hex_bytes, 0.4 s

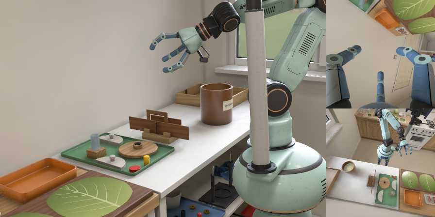R -14 208 1299, -86 51 9, -21 -19 -96, 88, tips 0 -58 147, 42 25 147, -42 25 147. Base. Camera 666, -1 29 96, 100 5 0

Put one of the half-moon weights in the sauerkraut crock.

9226D8AB28D4942B699D580089F8017607A98028A07A9801800800800
